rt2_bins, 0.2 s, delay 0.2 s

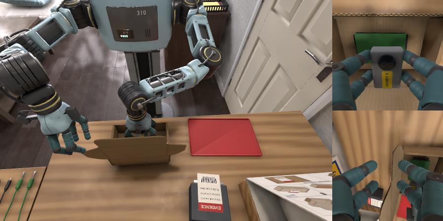R 605 -147 1046, 20 14 -97, -98 0 -20, 30, tips 19 -23 131, 19 23 132, -19 23 131, -19 -23 131. L 508 15 905, -1 1 -100, 0 100 1, 39, tips 18 27 130, 19 -29 131, -19 -28 131, -19 27 131. Base. Camera 836 86 1478, -61 4 -79, 6 100 0

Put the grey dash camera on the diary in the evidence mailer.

0 128 129 128 128 128 128 187 128 128 128 128 128 128 128 128 128 128 128 128 128 129 116 128 128 128 200 128 128 128 128 128 128 128 128 128 128 128 128 128 128 128
